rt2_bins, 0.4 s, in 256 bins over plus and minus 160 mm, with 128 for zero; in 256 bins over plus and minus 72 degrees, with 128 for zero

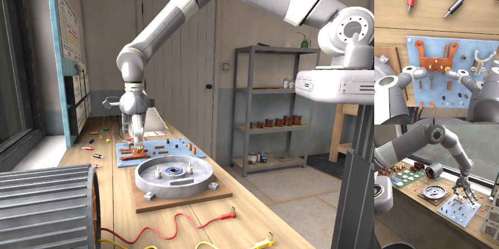R 688 82 48, 0 0 -100, 52 -85 0, 39, tips 0 -32 158, 30 124 157, 0 30 160, -30 124 157. Base. Camera 339 792 286, 23 -95 -22, -97 -23 0

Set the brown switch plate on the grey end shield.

0 128 128 111 128 128 128 189 128 128 128 128 128 128 128 128 128 128 128 128 128 128 128
